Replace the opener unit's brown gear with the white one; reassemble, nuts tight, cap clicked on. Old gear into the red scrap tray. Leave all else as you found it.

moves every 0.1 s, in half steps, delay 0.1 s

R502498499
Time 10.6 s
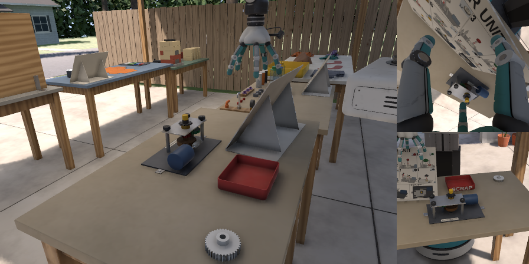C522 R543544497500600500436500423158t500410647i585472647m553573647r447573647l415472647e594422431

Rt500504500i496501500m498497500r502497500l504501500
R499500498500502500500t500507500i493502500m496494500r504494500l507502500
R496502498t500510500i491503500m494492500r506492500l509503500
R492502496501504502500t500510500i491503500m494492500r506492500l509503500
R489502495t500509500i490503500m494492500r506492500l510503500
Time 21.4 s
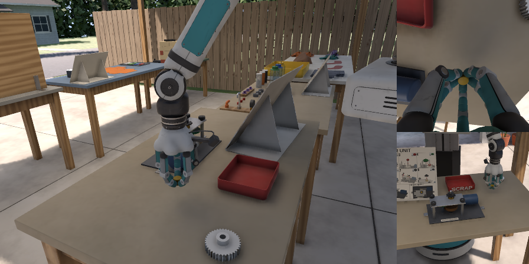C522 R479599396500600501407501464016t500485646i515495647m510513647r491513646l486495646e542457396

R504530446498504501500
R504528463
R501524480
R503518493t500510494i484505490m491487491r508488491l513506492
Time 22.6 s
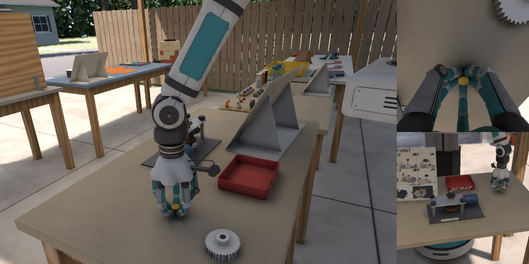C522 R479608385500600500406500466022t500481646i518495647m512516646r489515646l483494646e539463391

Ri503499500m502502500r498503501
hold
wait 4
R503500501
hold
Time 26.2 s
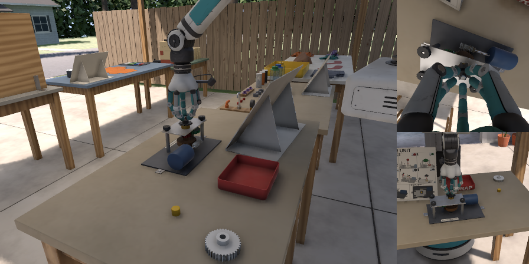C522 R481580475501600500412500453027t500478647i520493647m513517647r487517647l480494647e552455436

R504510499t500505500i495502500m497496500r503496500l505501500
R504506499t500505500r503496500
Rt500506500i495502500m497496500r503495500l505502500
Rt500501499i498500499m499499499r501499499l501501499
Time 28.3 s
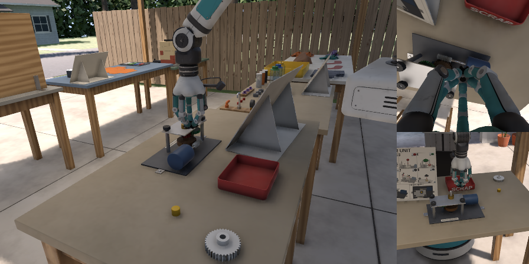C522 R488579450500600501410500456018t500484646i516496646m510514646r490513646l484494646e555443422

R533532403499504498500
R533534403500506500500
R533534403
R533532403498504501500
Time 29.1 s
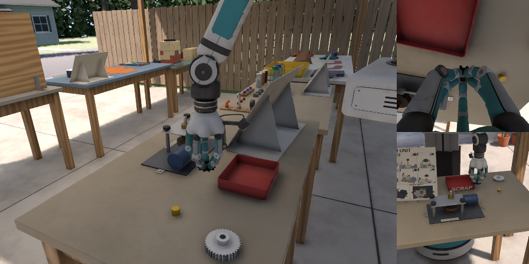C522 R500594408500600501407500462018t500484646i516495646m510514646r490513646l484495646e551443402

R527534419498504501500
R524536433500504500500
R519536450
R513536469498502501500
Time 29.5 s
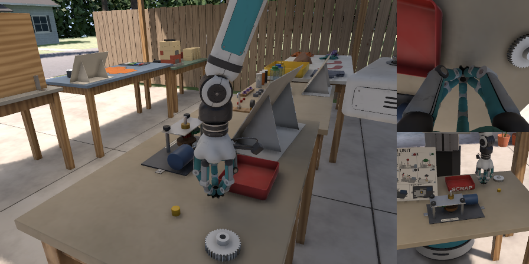C522 R505602391501600501406501465018t500484646i516495646m510514646r490513646l484495646e548448393

R507528485
R504520495t500509495i486503492m491488492r508489492l512505493
R503510501t500503499i495501498m497496498r503496498l504502498
R503502501t500499500i501500500m501500500r500501500l499500500
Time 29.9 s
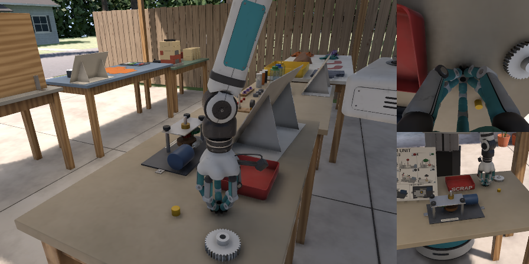C522 R506608388500600500406500466018t500483646i516495646m510514646r490514646l484494646e545451392

hold
Rm500501500r500501500
Rt500499500i501500500m500501500r499500500l499500500
Rt500497500i503499500m501502500r498502500l497499500
Rt500494499i506498499m503504499r496504499l494498499
Rt500495500i505498500m504505500r497504500l495499500
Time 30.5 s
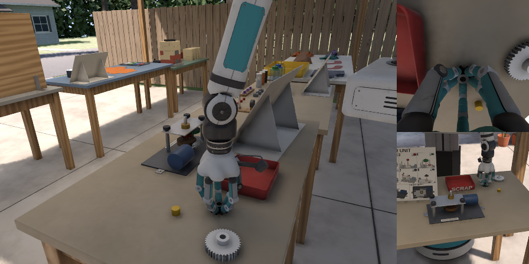C522 R506608388500600500406500466024t500480647i519494647m512516647r488516647l481493646e545451392

Rt500497500m502503500
Rl499500501
R503498501
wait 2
R503484501500506500500t500498500i502499500m501501500r499502500l498499500
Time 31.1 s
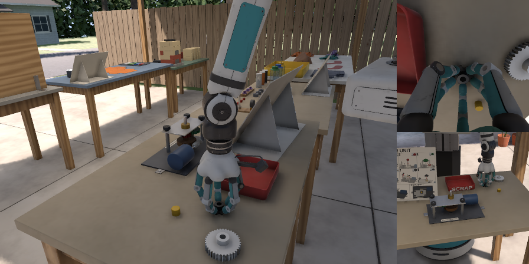C522 R506608388500600500406500466032t500476646i523493647m515520646r486519647l477493647e545451392

R501470502500512500500
R498460511500516500500
R491458526500518500500l499500500
R478460549500522500500
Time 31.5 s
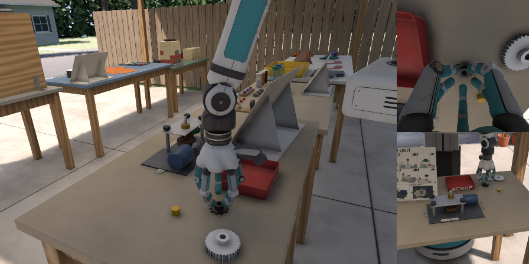C522 R505601391500600500403500476036t500474646i525492647m515521646r485521647l475492647e549446394

R465464570500522500500
R457466583500524500500
R454468589500526500500
R454470592501526502500
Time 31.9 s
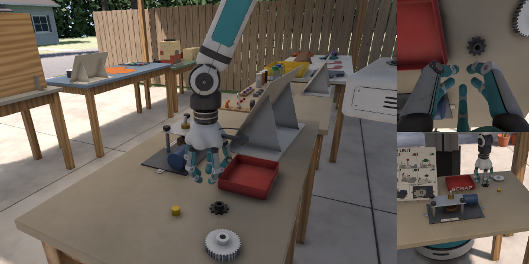C522 R496594408500600499400500494036t500474646i525492647m515521646r485521647l475492647e550445404

R456472591501526502500
R456470591502528499500
R454470592502528499500
R454472592501530502500
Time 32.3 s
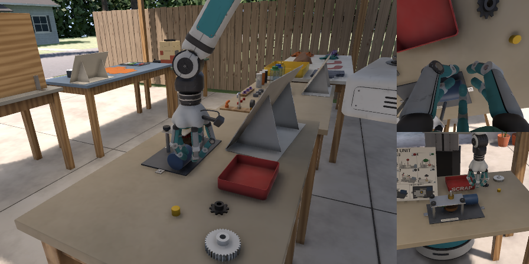C522 R486588427501600500401501514036t500474646i525492647m515521646r485521647l475492647e550447414

R456472591501530502500
R456470591500528500500
R456470591500528500500
R454472589501528502500
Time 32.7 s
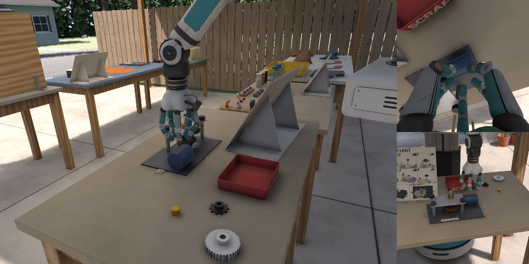C522 R476582447500600499406501535036t500474646i525492647m515521646r485521647l475492647e548452423

R457474585501528502500
R463478576501528502500
R469484567501526502500
R474494554500524500500
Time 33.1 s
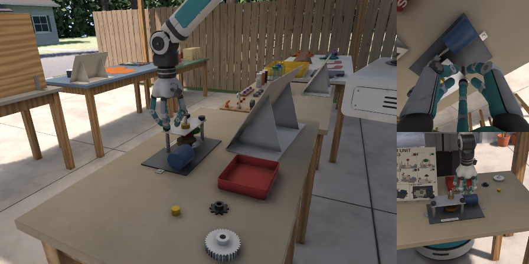C522 R467578464500600500415500553036t500474646i525492647m515521646r485521647l475492647e546460430

R481506542500522500500
R490524521501520502500
R500534507503520501500t500501500i498500500m499499500r501499500l502500500
R503532501501518502500t500505500i495502500m497496500r503496500l505501500
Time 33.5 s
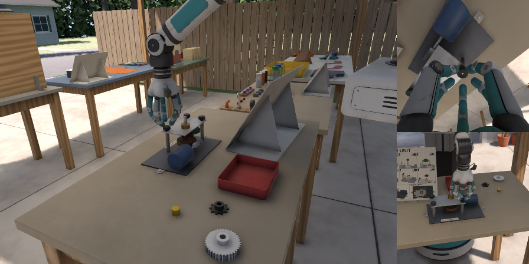C522 R465583469500600500425500566036t500474646i525492647m515521646r485521647l475492647e544467433

R503522501501514502500
R503510501500508500500t500505500i495502500m497496500r503496500l505502500
Rt500505500i495502500m497496500r503496500l505502500
Rt500505500i495501500m497496500r503496500l505502500
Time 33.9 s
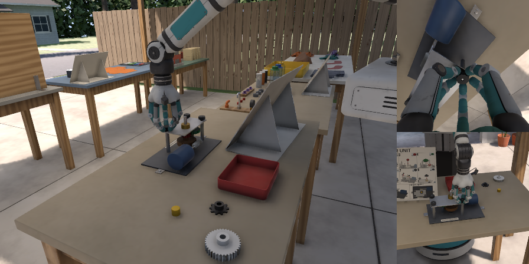C522 R464586469500600500429500571025t500480647i519494647m512516647r488517647l480493647e543469433

Rt500499500i499500500m497496500r500499500l500500499
R503498501t500503498i495501497m497497498r503496497l505502497
Rt500509495i488504493m493491493r507490493l512504493
R504498499500492500500t500511494i486505492m492490492r509488492l515505492
R504496499500456500500t500510495i487504493m493490493r508489493l514505493
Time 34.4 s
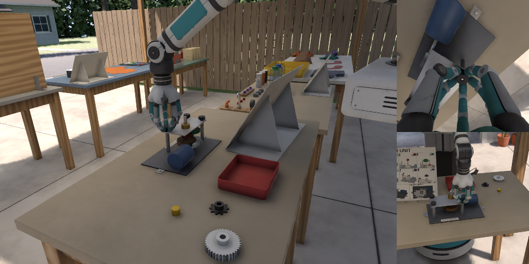C522 R464586469500600500429500570022t500481646i518495646m511515646r489515646l481494647e543469433

R503496501500418500500
R503496501500400500500i486503493m493489493r508488493l514505493
R503496501500396500500t500511494i483504491m491487491r510486491l516506491
R503496501498394501500t500513494i482504490m490485490r511484490l518507490
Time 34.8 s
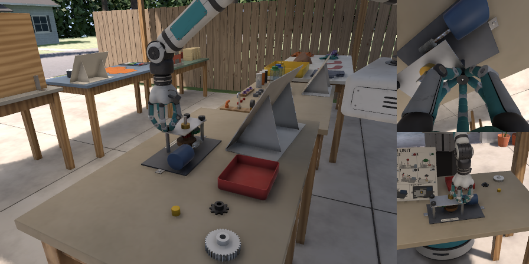C522 R465586469501600500402500519021t500481646i518495646m510515646r489515646l482494647e543469433

R503496501498394501500r510485490
R503496501501394502500
R503496501501394502500t500513493
R503496501500394500500
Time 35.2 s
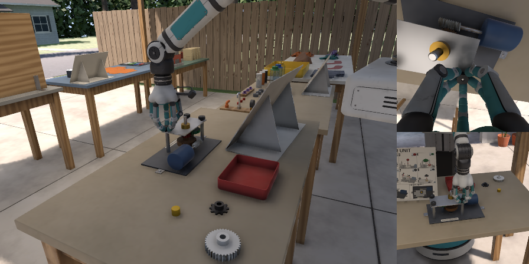C522 R465586469500600500417500445021t500481647i518495646m511514646r490515646l482494647e543468433

R503496501500394500500
R503496501500394500500
R503496501500394500500
R503496501500394500500
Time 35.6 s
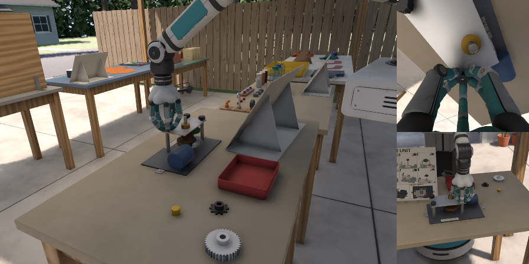C522 R465586469500600500480500402021t500482646i518495646m511515646r490515646l482494647e543469433

R503496501500394500500i481503490r509484490
R503496501500394500500t500508496i488502494m494491494r506490494l511504494
R503496501500394500500t500501499i498500499m499498499r501498499l502501499
R503496501498408501500t500499500i501500500m500501500r500501500l499500500
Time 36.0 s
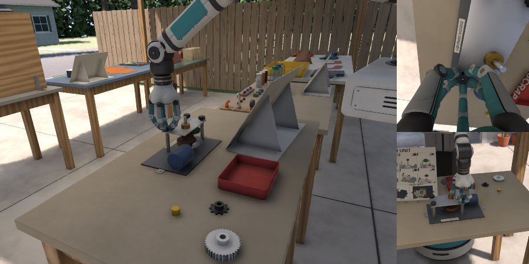C522 R465586469500600500554500416021t500481646i518495647m511515646r489515646l482494647e543469433

R503496501498446501500
Rt500499500m500500499r500501500l499500500
Ri500500499m501500499r500500499
Rt500496499i503498499m503502499r498503499l496499499
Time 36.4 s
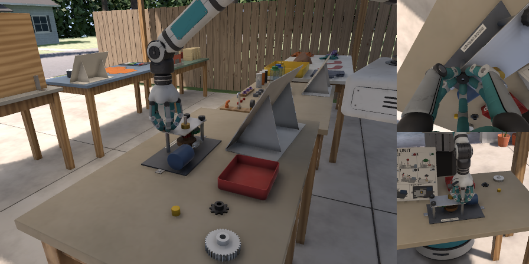C522 R465586469500600500579500439025t500480647i520495647m512517646r488517647l480493647e543469433

Rt500496500i505497500m504504500r497504500
Rr497503500
R503498501500512500500i502499500m501502500
R503498501500550500500t500499500m500500501
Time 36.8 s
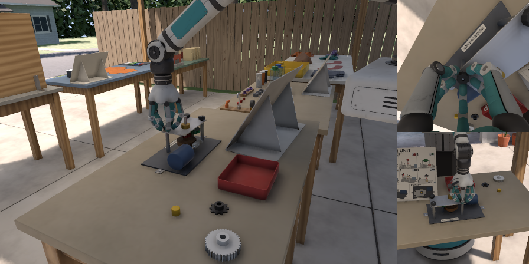C522 R465586469500600500578500438034t500476647i524492647m515520646r486520646l477492646e543469433

R504498499500588500500
R504498499500604500500
R503498501500606500500
R503498501500606500500
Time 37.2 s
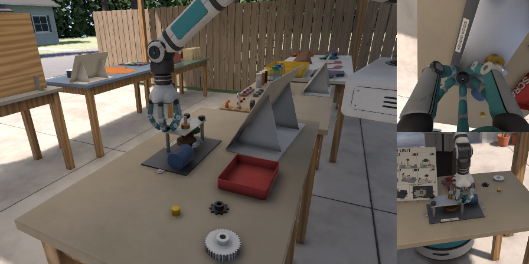C522 R465586469500600500527500404034t500475646i524493646m515520647r485521646l477492646e544469433

R503498501500606500500
R502498499500606500500
R503498498500606500500
R504498499500606500500
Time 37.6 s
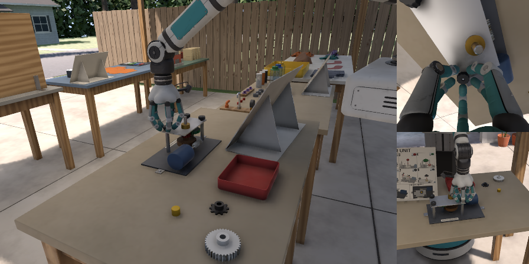C522 R464586469500600500452500413034t500475646i524493646m515520647r485521646l477492646e543469433

R503496501500606500500
R503498501500606500500
R503498501500606500500
R503498501500606500500
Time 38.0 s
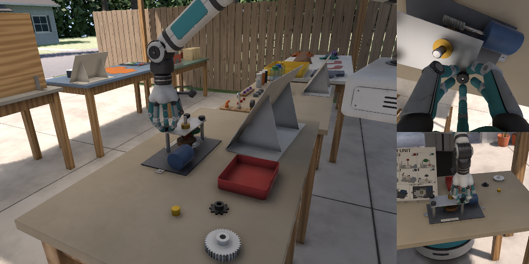C522 R465586469500600500404500472034t500475646i524493646m515520647r485521646l477492646e543469433

R503496501500606500500
R504498499500606500500
R503498501500606500500
R503498501500604500500
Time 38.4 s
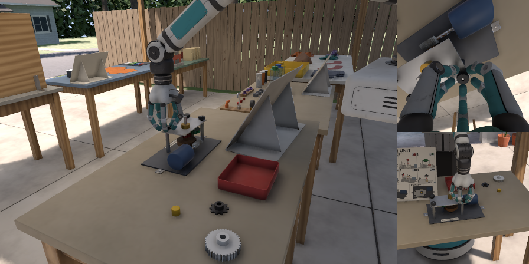C522 R465586469501600500412500548034t500475646i524493646m515520647r485521646l477492646e543469433

R503498501501604502500
R503496501501606502500
R503496501498606501500
R503498501498606501500
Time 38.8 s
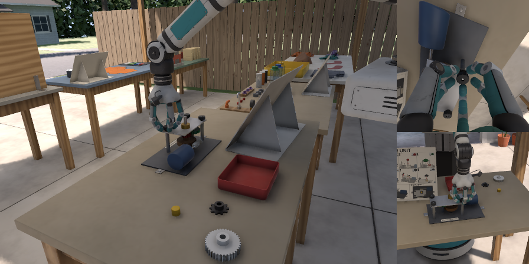C522 R465586469500600500471500596034t500475646i524493646m515520647r485521646l477492646e543469433

R503498501500606500500
R504498499500606500500
R504498499500606500500
R503496501501606502500
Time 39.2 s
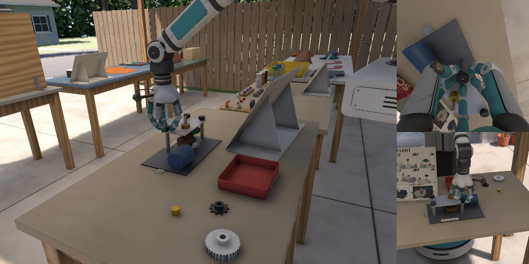C522 R465586469500600500546500589034t500475646i524493646m515520647r485521646l477492646e543469433

R503496501501606502500
R503498501500606500500m499499499l499500500
R503498501500606500500t500504500i497501500m497496499r502497500l502501500
R503498501500606500500t500505500i496501500l504501500
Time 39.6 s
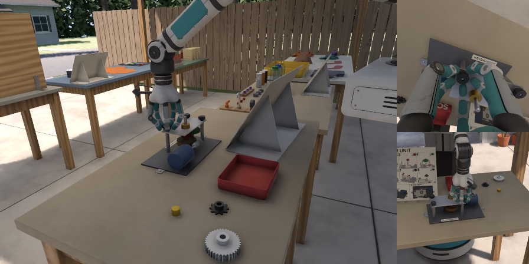C522 R465586469500600500595500530034t500475646i524493646m514520647r485520646l476492646e543469433

R503498498500590500500t500505500m497496500r503496500
R504498499500550500500t500505500i496501500m497497500r503496500l504501500
Rt500505500i496501500m497496500r503496500l504502500
Rt500500499i496501500m500501500r503496500l504502500
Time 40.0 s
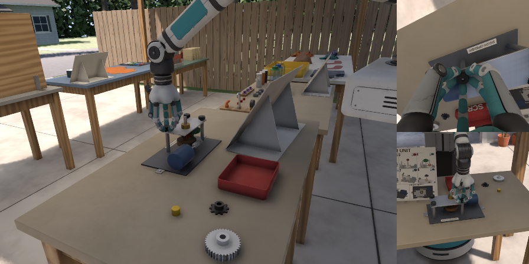C522 R465586469500600500598500479024t500480647i520494647m512516647r488517647l480493646e543468433

Rt500503499i498501499m498498499r502498499l501501499
R503498501500484500500t500508496i492503495m494492495r506492495l508502496
R503498501500444500500t500513494i485505491m490486491r509487491l514504492
R503498501500410500500t500514493i482505490m489484489r511484489l517506490
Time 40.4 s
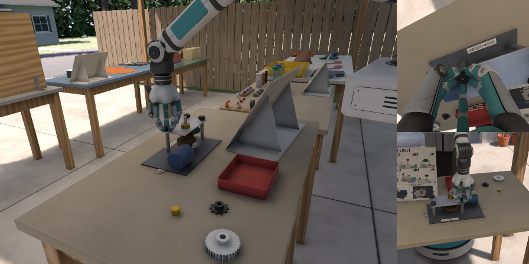C522 R465586469500600500599500489022t500481647i518495646m511516647r489515647l482493646e543469433

R503498501500396500500i483505490r511485489
R503496501500394500500t500513493
R504496499500394500500i484504491l515507491
R504496499498394501500
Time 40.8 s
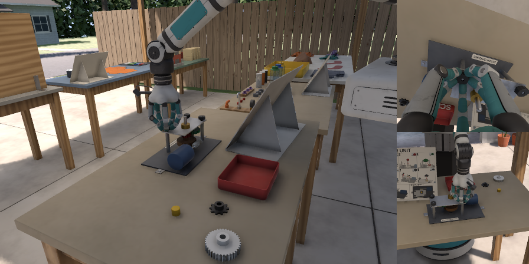C522 R465586469500600500580499560021t500482647i518495646m510515646r489515646l483493646e543469433

R503496501498394501500
R503496501500394500500
R503496501500394500500
R503496501500394500500
